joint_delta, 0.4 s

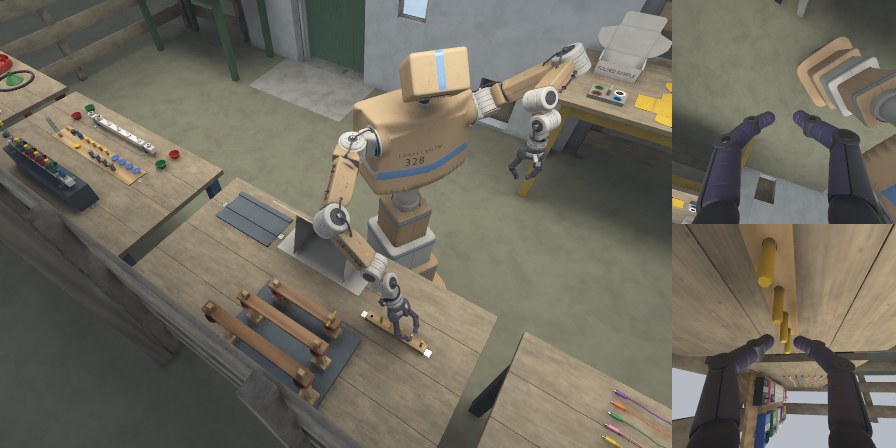R joints 84 44 -121 80 -21 -9 16, 554 -318 922, 54 20 -82, -34 94 1, 22, tips 0 -20 146, 0 19 146. L joints 145 35 -117 126 -73 38 -127, 307 262 1203, 2 4 -100, -53 -85 -5, 20, tips 0 19 146, 0 -18 147. Torso joints 616. Base. Camera 925 -723 2200, -57 23 -79, 42 91 -4

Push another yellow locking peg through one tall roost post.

R485493500486512500496499t500501500i500500500 L500500500499500501499501t500500500i500500500 B500500500
